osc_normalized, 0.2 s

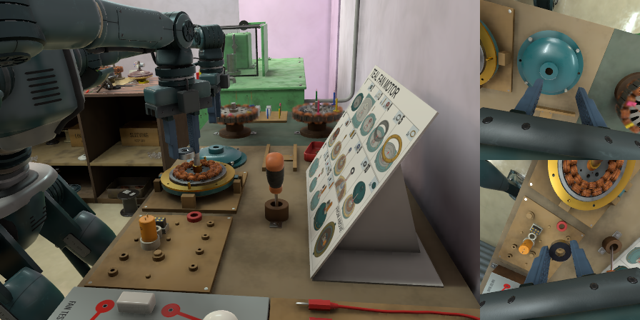R 406 -92 150, 0 -1 -100, 69 72 -1, 33. L 387 275 116, 0 0 -100, 0 100 0, 54. Base. Camera 616 -747 386, -15 92 -36, 99 14 -5

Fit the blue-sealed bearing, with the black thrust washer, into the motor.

[-0.022, 0.294, 0.000, 0.000, 0.000, 0.000, 0.98, 0.000, 0.000, 0.000, 0.000, 0.000, 0.000, 0.01, 0.000, 0.000, 0.000]
